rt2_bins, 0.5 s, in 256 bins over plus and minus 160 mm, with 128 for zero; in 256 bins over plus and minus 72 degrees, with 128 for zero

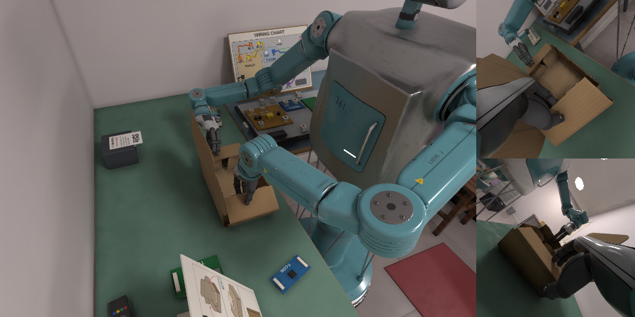R 444 -265 70, 20 57 -80, -8 82 57, 52, tips 15 13 125, 21 80 126, 4 80 125. L 436 8 109, 7 25 -96, -1 97 25, 1, tips 14 -38 124, 21 -54 124, 4 -54 125. Base. Camera 661 467 728, -29 -68 -67, -92 39 1

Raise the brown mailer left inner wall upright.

0 128 128 128 128 128 128 156 128 128 128 129 128 128 128 128 128 127 100 137 125 128 128 255 128 128 128 128 128 128 128 128 128 128 128 128
